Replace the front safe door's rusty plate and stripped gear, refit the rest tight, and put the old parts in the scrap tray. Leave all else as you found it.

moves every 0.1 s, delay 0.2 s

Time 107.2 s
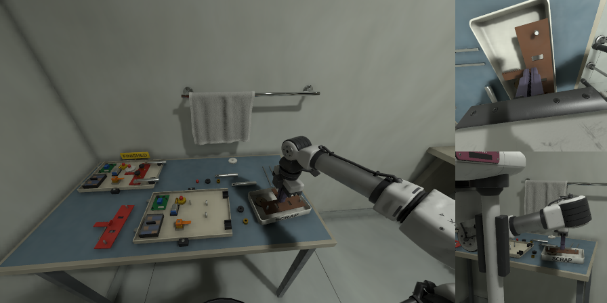C534 R550623347500600500523500403004e583558263

R500515500
R500511500
R499506500
hold
hold
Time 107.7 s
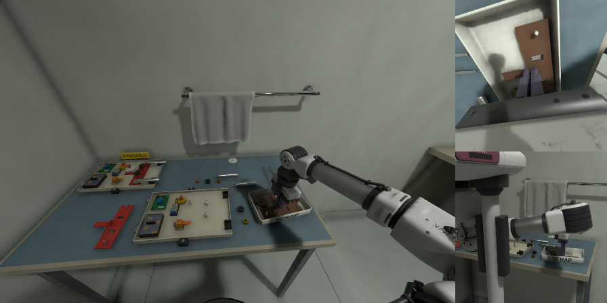C534 R550632348500600499524500403004e584563264

R500499500500500499500
hold
hold
R501500500e499497501
R501501500e500497499
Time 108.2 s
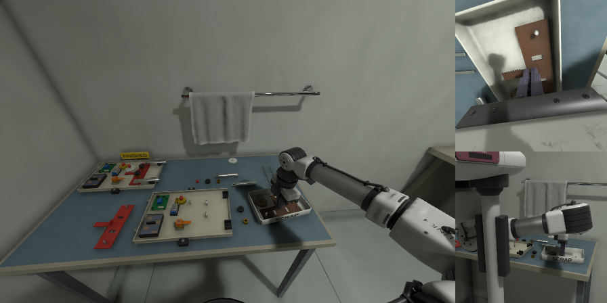C534 R550633348500600500524500403004e584563264

Re500499500
hold
R500501500
hold
R500502500500500499515
R500501500
R500500500
hold
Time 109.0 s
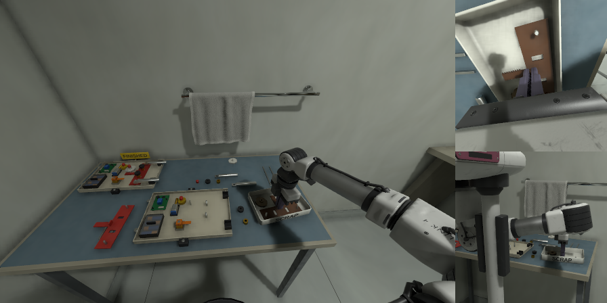C534 R550633348499600500524500403004e584564264

hold
hold
hold
hold
R500488500
R499476500
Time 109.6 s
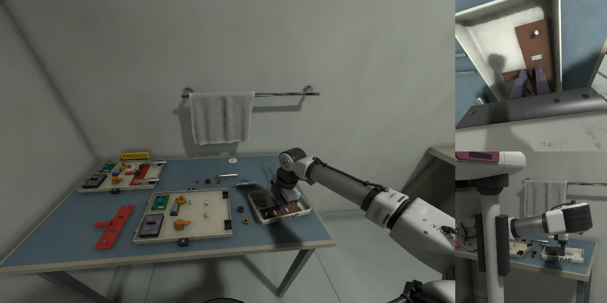C534 R550633348500600500524500403019e584563264

R495469499e495483499
R487470498500498500500e494482501
R471477497500492500500e494486507
R457484495500485500500e494491513
R449491494500483500500e493493519
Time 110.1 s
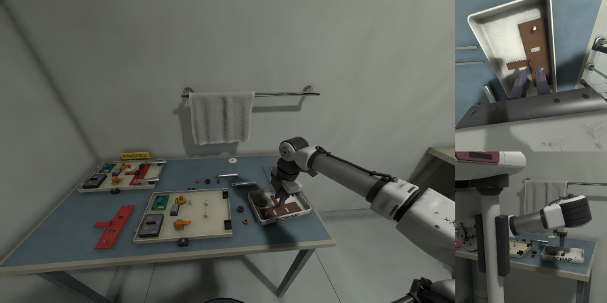C534 R547622347500600500525500403019e582557264

R446494494500484500500e495504525
R445496494499486501500e495513532
R445498494499488501500
R445499494500489500500
R445499493500489500500
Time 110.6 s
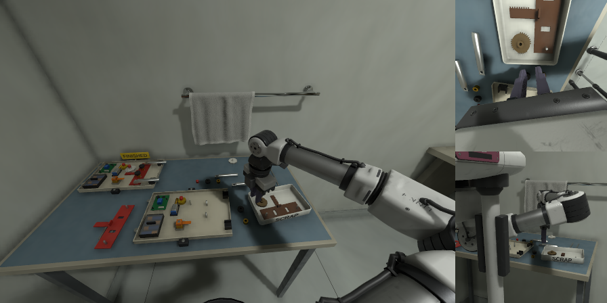C534 R521616344500600500550500413019e579557275

R445500493500488501500e479494536
R446500494500488501500
R446500494500487500500
R445500494500486500500
R445500494500486501500e467506541
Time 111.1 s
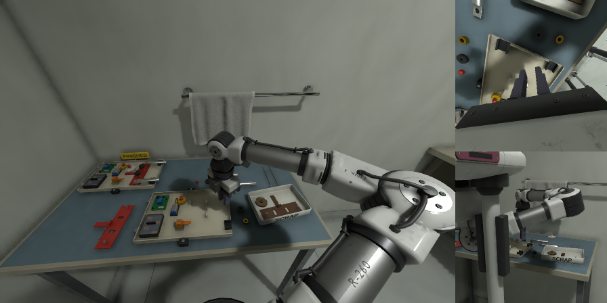C534 R492616341500600500567500426019e570555294

R445500494500487501500e464513542
R445500494500487500500
R445500494500487500500
R445500494500486501500
R445500494500487501500
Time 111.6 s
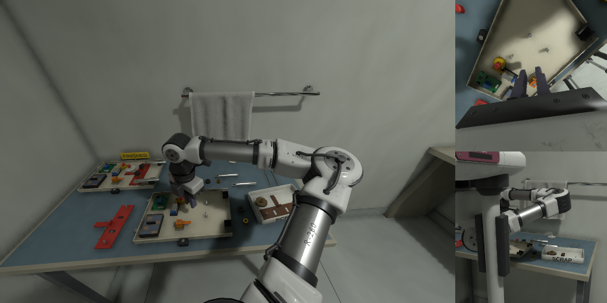C534 R463616338501600499583499445019e551558316

R445500494500488500500e449499524
R445501494500488500500e448498520
R445501494500488501500e448499516
R446502494501489501500e448502513
R445503494501488501500e447504510
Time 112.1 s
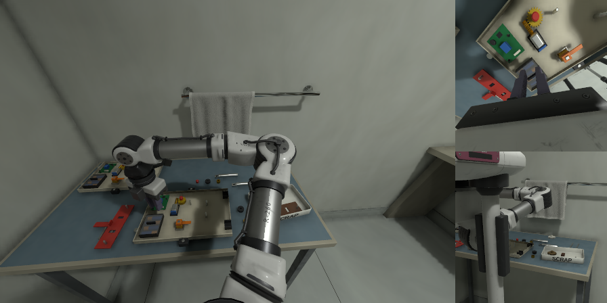C534 R437616335501600499593499463019e524558330

R445505494500486501500e446507507
R447508494500483501500e447509504
R451512495500482500500e451512502
R463516496500488500500e464513501
R477518498e478510500
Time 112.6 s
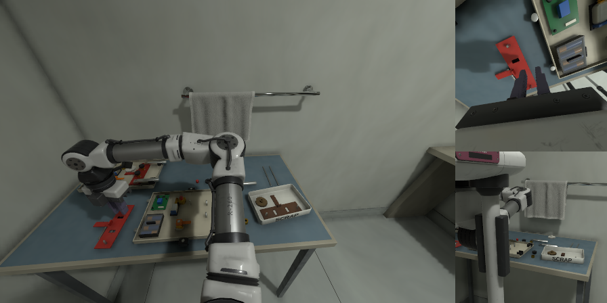C534 R405618331500600500599500490019e496560335

R490512499
hold
hold
hold
hold
